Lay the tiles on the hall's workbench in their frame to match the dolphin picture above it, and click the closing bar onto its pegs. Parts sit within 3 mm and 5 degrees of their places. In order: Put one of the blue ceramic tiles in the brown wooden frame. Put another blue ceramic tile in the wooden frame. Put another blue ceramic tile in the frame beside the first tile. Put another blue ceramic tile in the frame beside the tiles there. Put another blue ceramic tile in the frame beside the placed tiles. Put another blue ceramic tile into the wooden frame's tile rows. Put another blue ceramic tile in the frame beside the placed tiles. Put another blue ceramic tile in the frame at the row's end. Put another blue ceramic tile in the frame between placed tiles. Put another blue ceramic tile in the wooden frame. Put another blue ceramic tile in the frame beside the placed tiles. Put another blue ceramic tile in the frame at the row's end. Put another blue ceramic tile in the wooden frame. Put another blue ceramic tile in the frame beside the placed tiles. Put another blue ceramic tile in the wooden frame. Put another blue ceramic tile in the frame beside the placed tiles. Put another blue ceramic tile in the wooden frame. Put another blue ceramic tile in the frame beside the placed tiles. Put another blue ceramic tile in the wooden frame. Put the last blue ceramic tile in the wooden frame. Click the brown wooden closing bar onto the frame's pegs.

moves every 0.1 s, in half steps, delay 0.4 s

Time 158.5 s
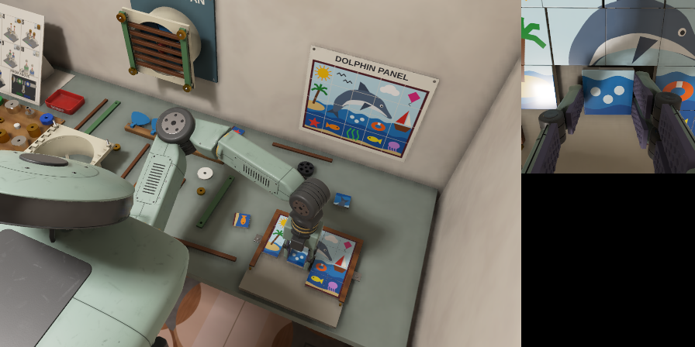C549 R530748394500600500592500461044e453687443

hold
hold
R501500502500502500510
hold
R501500502500500500500
hold
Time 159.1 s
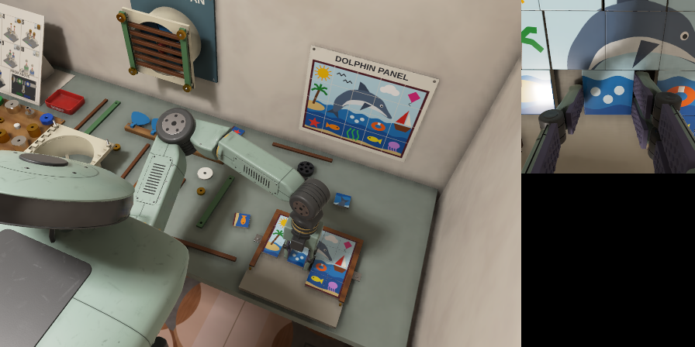C549 R530749395500600500592500462044e453688443

R500496500497500493500
R497490499492500477500
R500490500490500474500
R509492496491500480500
R521498493
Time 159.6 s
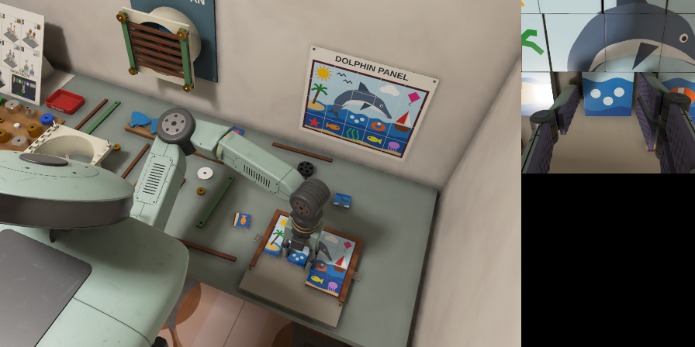C549 R530749395500600500592500461054e453688443

R526500490
R522500490
R515500493
R507500497
hold
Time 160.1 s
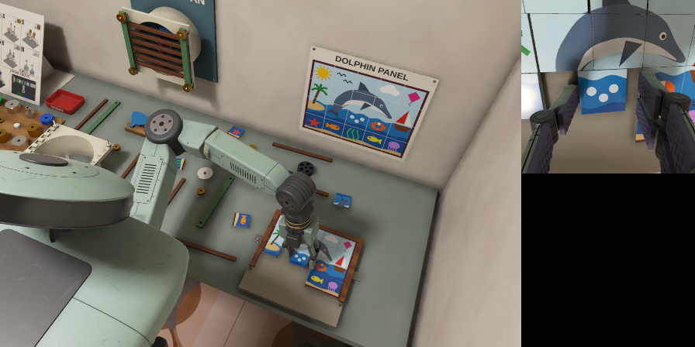C549 R532748394515599494591484462054e445692446

hold
R497478503499498498500
R497458512499492498500
R515458542495466504500e494484496
R539472572493438510500e510484493
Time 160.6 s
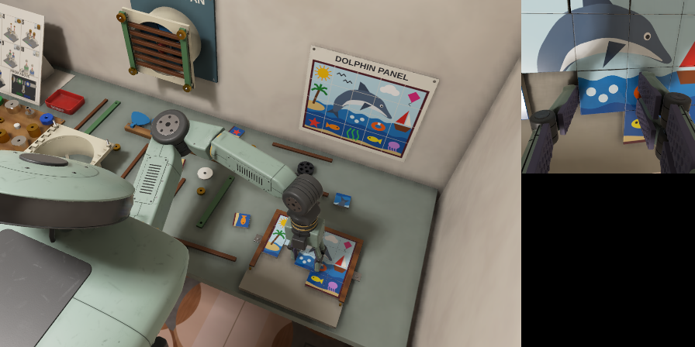C549 R535748393515599494591484462054e449691445

R558488599492414512500
R566496611494402516500e546500490
R568500616497396517500e562508487
R570504615499394516500e572504480
R571500617502394514500
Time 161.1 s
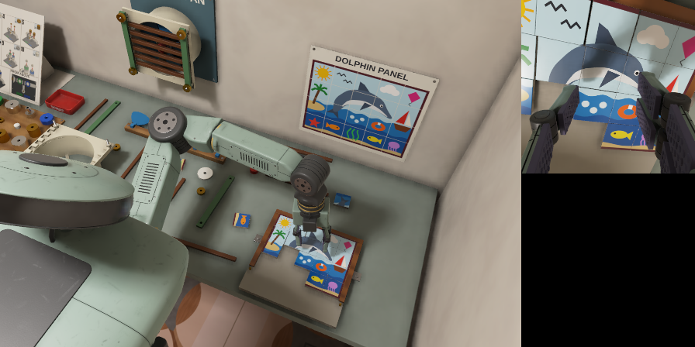C549 R540740403513599494599486491054e449688444

R569500614503396512500
R561512600503408507500
R546526578503428503500
R527536545504460498500
R510536517
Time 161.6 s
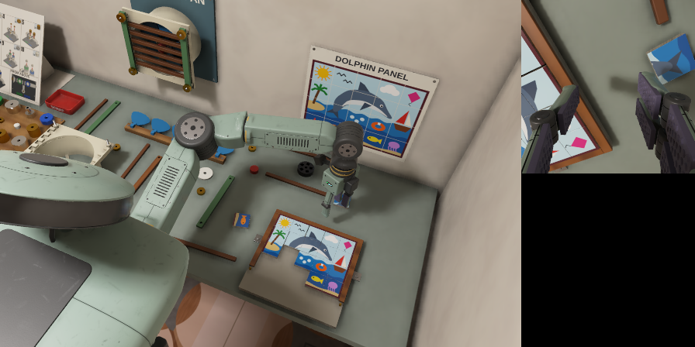C549 R557740433502600498567500574054e464688439

R501526502502498499500
R500510500
hold
hold
R500516500
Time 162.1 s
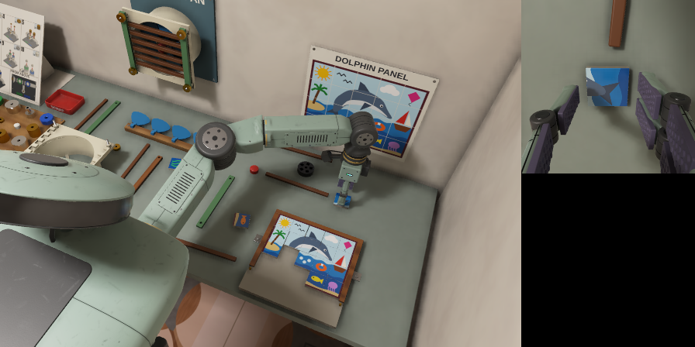C549 R565746447500600500530501596054e476691435

R499530498
R499530498
R500518500
hold
hold
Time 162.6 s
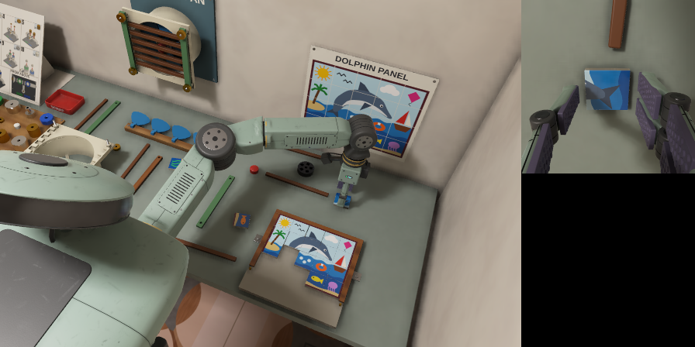C549 R565749447500600500530500596054e476692435

hold
R500500500500500500485
hold
hold
hold
hold
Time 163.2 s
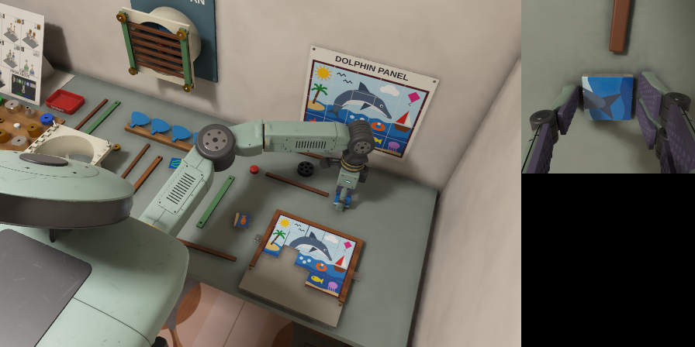C549 R565752446500600500530500596054e476694436

hold
R500496500500500500493
R500478500500500500504
R498454496500504500500
R488440483500526500500
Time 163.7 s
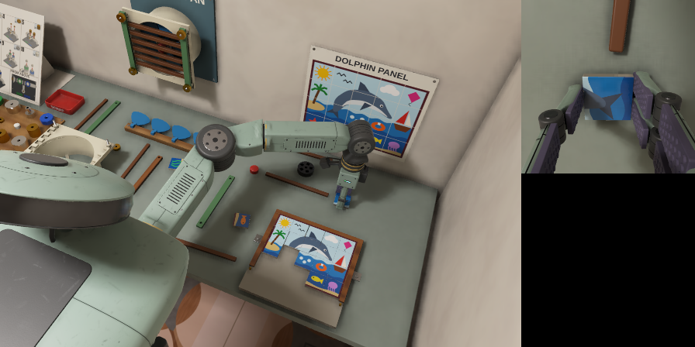C549 R565752446500600500530500596044e476694436

R475440470500554500500
R462462456500580500500
R453484445500598500500
R451500441500604500500
R450502439497606499500e453512523
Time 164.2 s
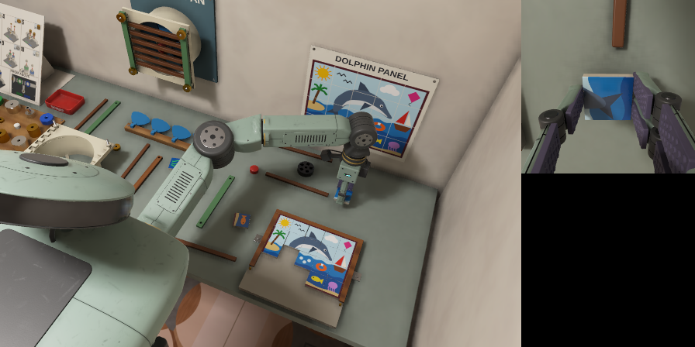C549 R564743444500600500541500591044e475690435

R450500439498606496500e452518524
R448500438498608496500e453522523
R450500439499608494500
R450502439499608494500
R450502439501608493500
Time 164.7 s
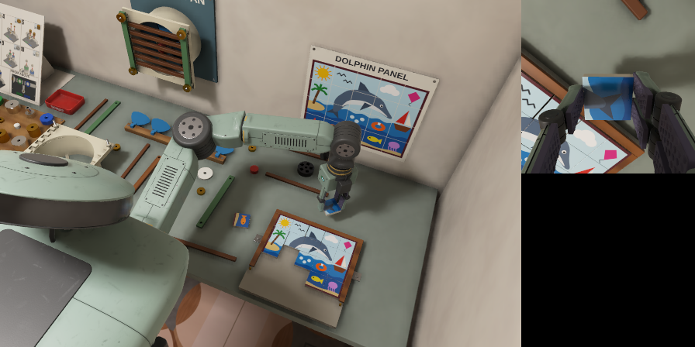C549 R552740430502600500597499526044e463688440

R450502437503608492500
R450500437505608491500
R450500437507608490500e474538514
R450500439507608490500e477540513
R453502440507606490500e484538509
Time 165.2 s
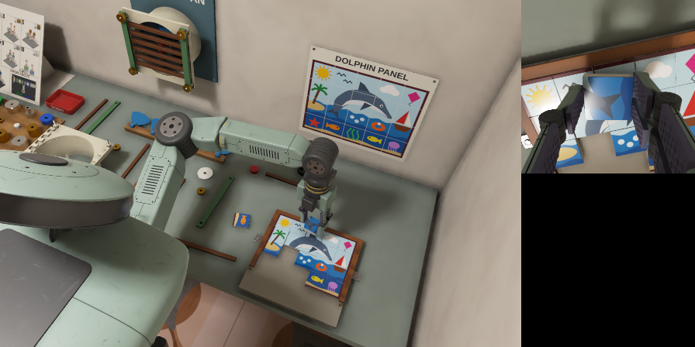C549 R539740414507600498576493436044e451693445

R457504445508594494500e493532508
R464508455509578496500e500526504
R480518472505550498500e503524503
R493528485502526499500
R499522494
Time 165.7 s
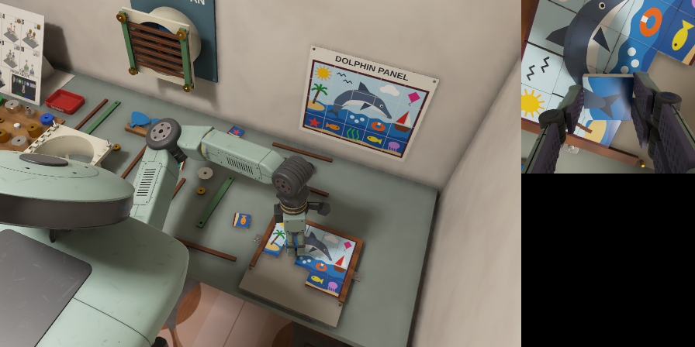C549 R526740398513599495491496400044e445702448

hold
hold
hold
R503510501
R502520499
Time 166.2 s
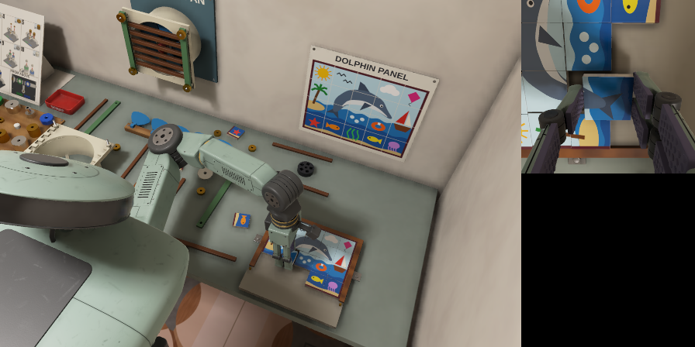C549 R522744393513599495461500408044e445707449

R500520500501500502500
R498512501502500505500
R500508500507500515500
R502508499509500520500
R502506499507500516500e534470489
R502504499504500509500e515474493
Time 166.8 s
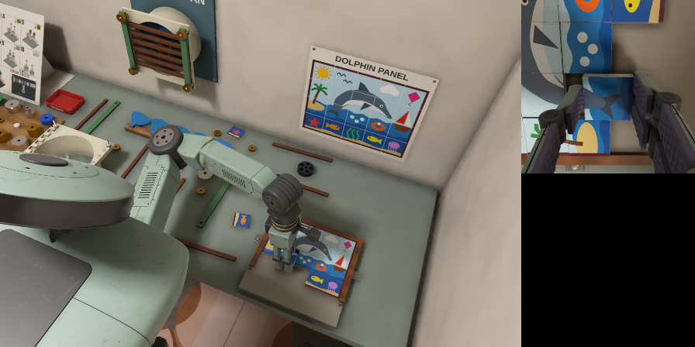C549 R523747393512599495461500408044e445709449

Re505482496
hold
hold
R500500500500500500510
hold
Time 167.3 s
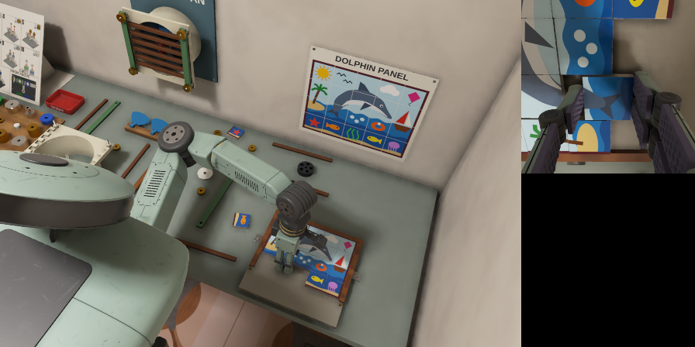C549 R523749393500600500461500408044e452703447

R500500500
hold
hold
hold
hold
hold
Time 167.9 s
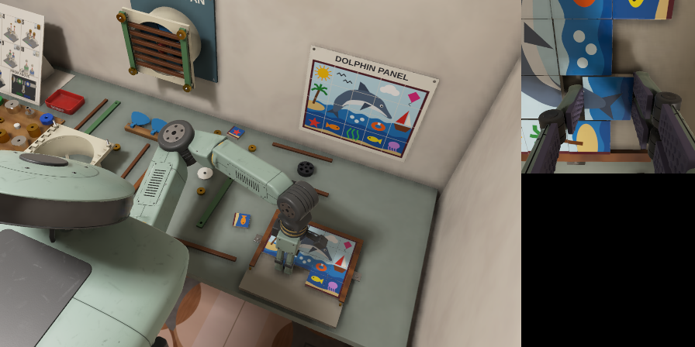C549 R523749393500600500461500408044e452702447

R500498500507500497500
R499492498520500491500
R500488500525500488500
R505490511520500491500
R509498520509500496500
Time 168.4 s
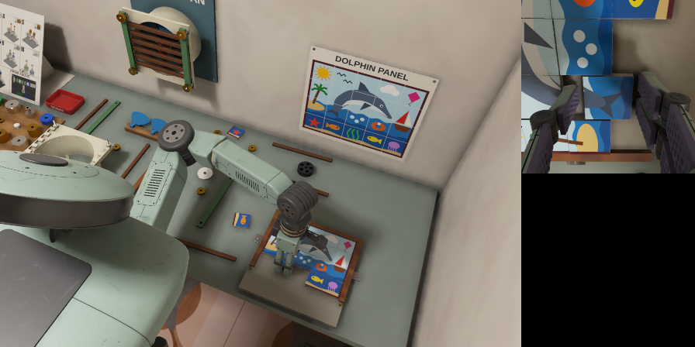C549 R523749393500600501461501408054e452702447

R509502525
R507500521
R507500515
R504500509
hold
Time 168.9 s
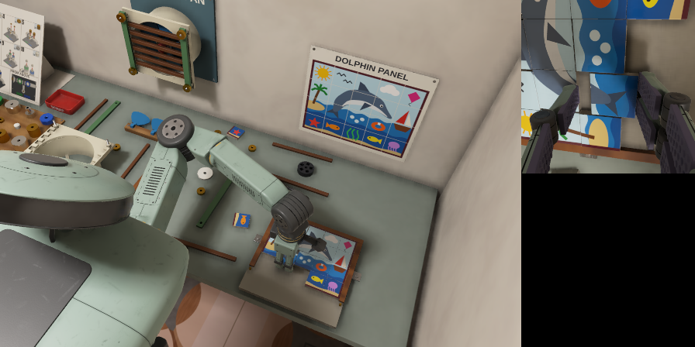C549 R524747395507599515462517409054e453696446

hold
R497478497
R488460499502496499500
R464458523499480498500
R438472552494462496500
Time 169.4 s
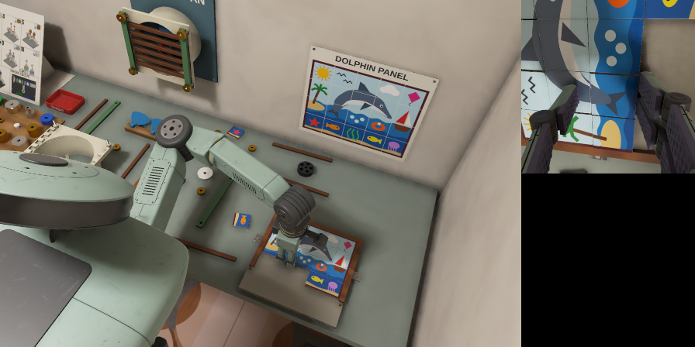C549 R525747398506599515462516409055e452696446

R417486579489448496500e365486507
R410496587486442498500e353490496
R403500590485440500500
R403502590484440503500
R403502590486440504500
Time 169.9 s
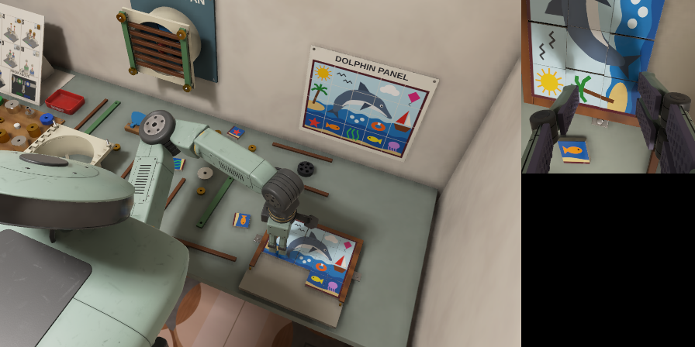C549 R516740405506599514479515403054e442693447

R404500589488440503500e385498460
R403500592493438503500e390476447
R404500594496438502500
R402500593501438502500
R402500593501440502500
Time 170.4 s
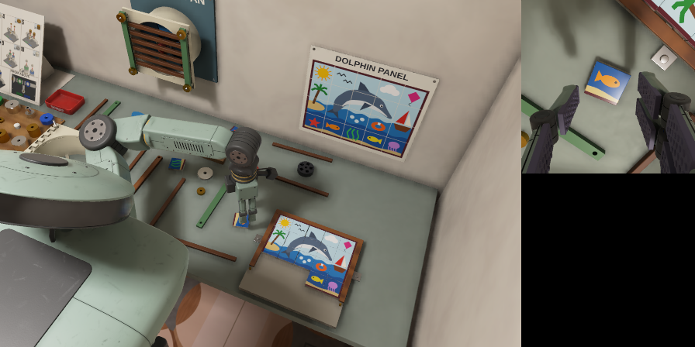C549 R491740428502600502532502405054e406695443

R405498591501440502500
R406500593501440502500
R405500591501440502500
R406502589501442502500
R419512578503450501500
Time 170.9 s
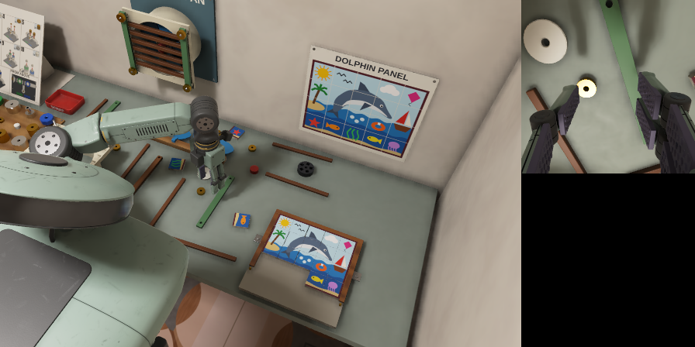C549 R466740452500600500577499436054e381693430

R436524562503460501500
R466534535503476501500
R489536514
R503524501
hold
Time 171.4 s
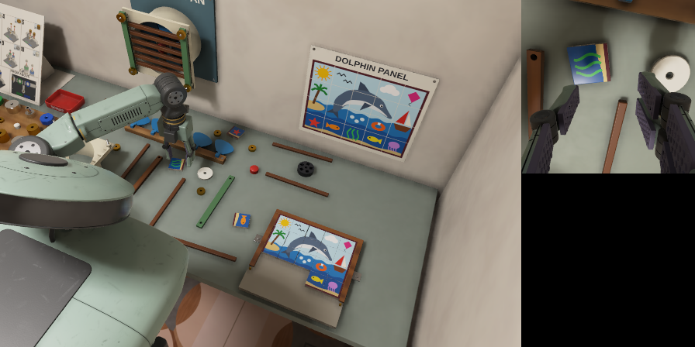C549 R443741474500600499598499481054e371693421

hold
hold
R502514499
R502528499
R502530499
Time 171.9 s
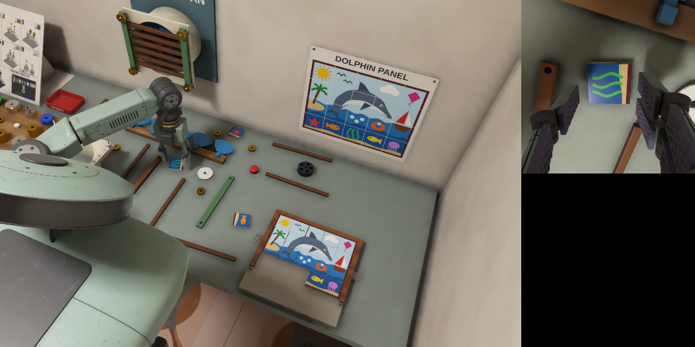C549 R440747477500600500599500488054e370696421

R502520499
hold
R500502500
hold
hold
R500500500500500500485
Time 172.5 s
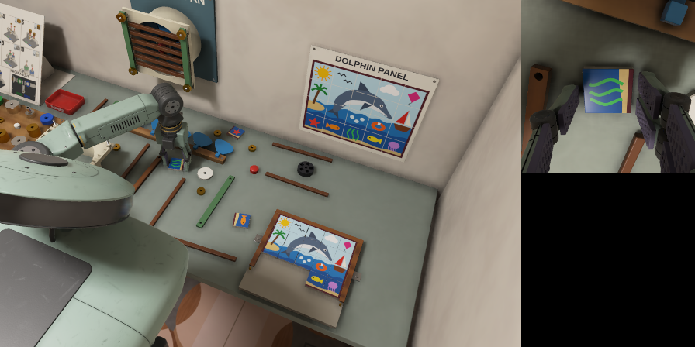C549 R440752477500600500599500488054e369698421

hold
hold
hold
hold
hold
R500488500500500500493
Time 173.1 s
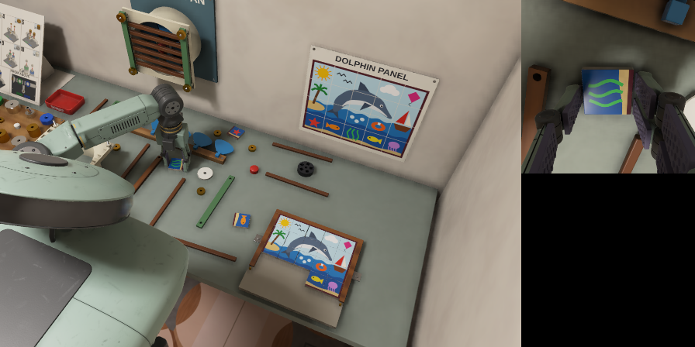C549 R440752477500600500599500488045e369698421

R500466500500500500504
R510446489500506500500
R529438467500518500500
R554448440498532501500e515482509
R575474418498544501500
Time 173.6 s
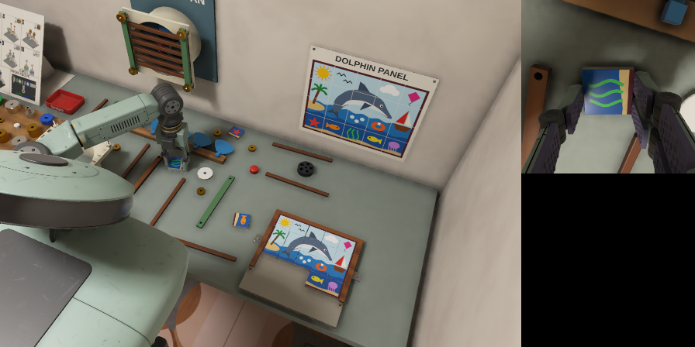C549 R440751477500600500599500488044e369698421

R586496404498552501500
R590502398499556498500
R592500397499556498500
R592500397497556499500
R592500397498556501500
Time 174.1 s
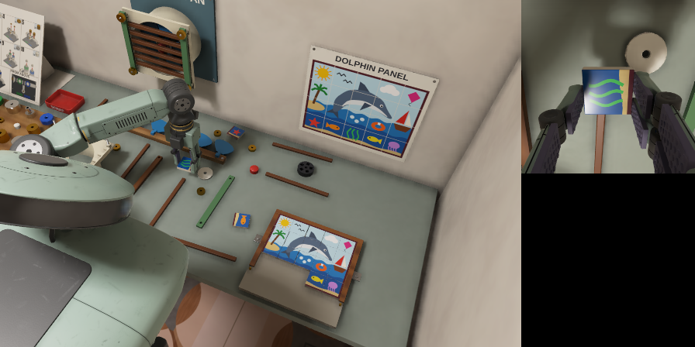C549 R452740463499600501593501463044e372693422

R592500397497556499500
R592500399499556498500
R592500399499556498500
R589500400499554498500e612494544
R590500398497556499500
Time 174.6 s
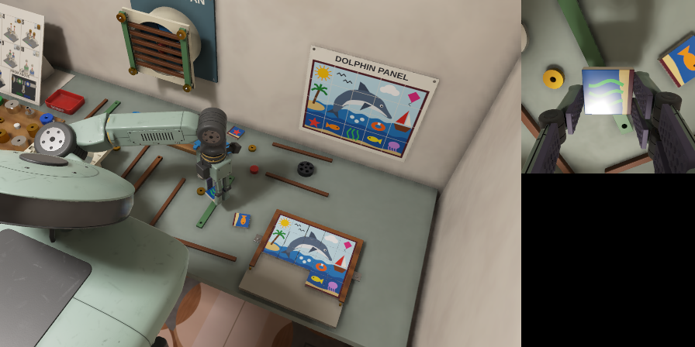C549 R476740437499600501564501423044e385691431

R591502400497554499500
R592502399497554499500
R591500400499554498500
R592500397499556498500
R586502404499552498500
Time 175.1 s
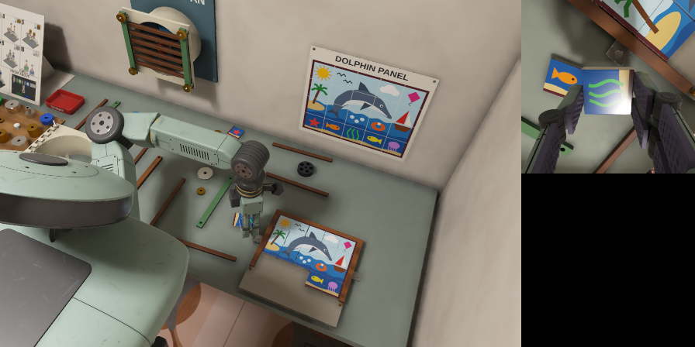C549 R499740410499600500519501402044e412688443

R576506415499546498500
R554514440499532498500
R530526469499518498500
R511526491
R502516499
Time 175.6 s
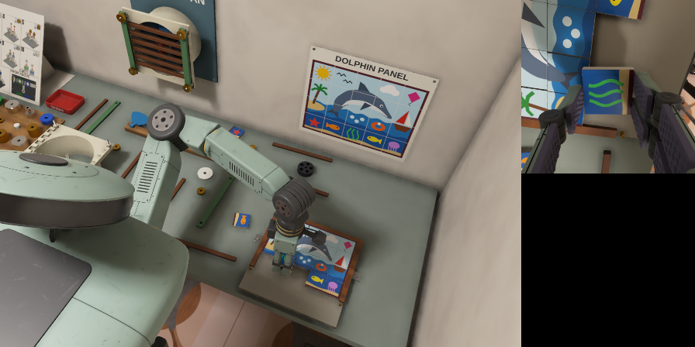C549 R521740385499600500472500404044e449684443

hold
hold
hold
R499512503
R501522502
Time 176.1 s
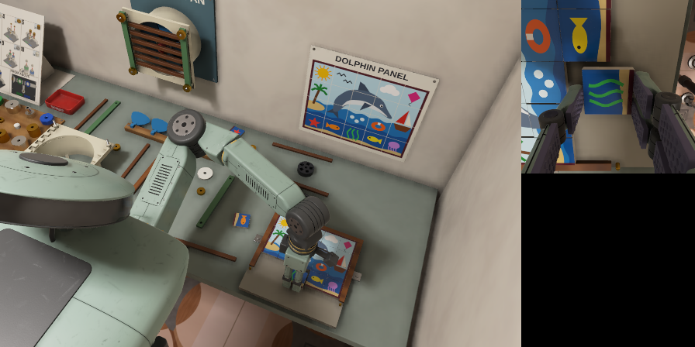C549 R527745379500600500461500408044e461686440

R501524502
R504514498
R504506498
R504504498
R504502498
hold
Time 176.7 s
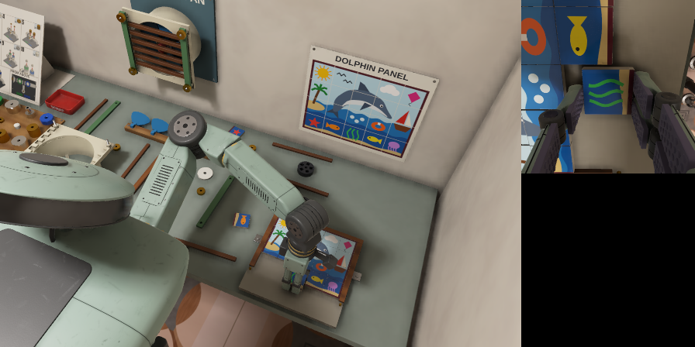C549 R527748379500600500461500408044e461688441

hold
R500500500500500500510
hold
hold
hold
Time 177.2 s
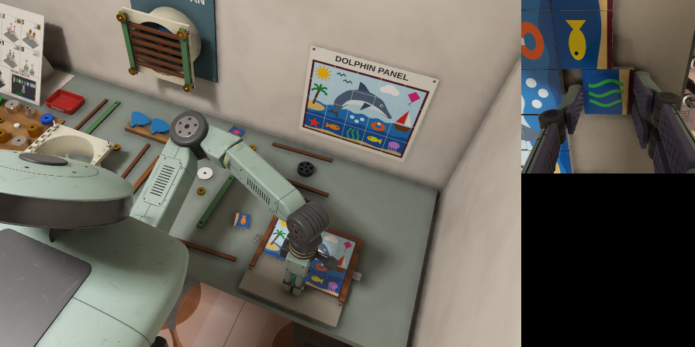C549 R528749379500600500461500408044e462688441

R500496500507500497500
R499492498522500490500e514480487
R501490502525500488500e520488486
R506492508518500492500e515504495
R509498520509500496500e505512502
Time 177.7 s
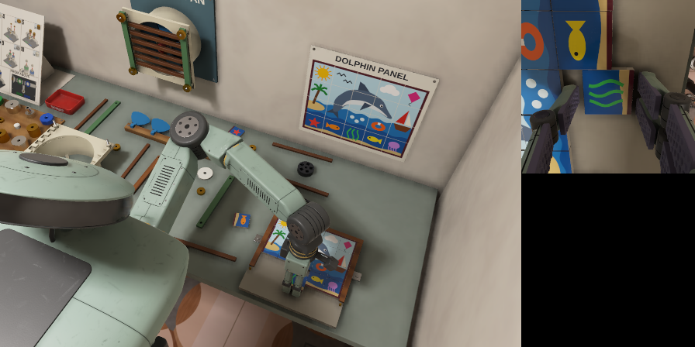C549 R528749379500600500461500408054e462688441

R511500524
R510500522
R507500515
R503500507
R502500504
